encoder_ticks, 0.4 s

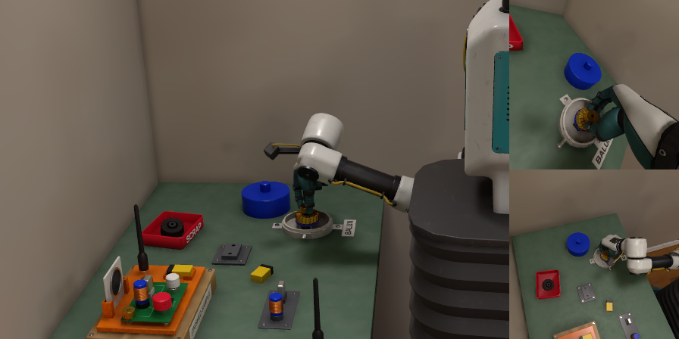R joints 4 4 107 -29 -93 60, 403 -341 54, 0 1 -100, 41 -91 -1, 19, tips 15 30 124, 25 64 125, 6 64 125, -10 41 57, -22 42 52. Torso joints 397. Base. Camera 65 1303 827, 24 -89 -38, -97 -24 -6
2094,2091,3265,1714,986,2731,19,15,30,124,25,64,125,6,64,125,-10,41,57,-22,42,52,397,0,0,2048

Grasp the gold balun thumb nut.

2183,2053,3144,1613,848,2971,6,15,31,123,24,64,125,6,63,125,-10,42,56,-21,41,52,397,0,0,2048
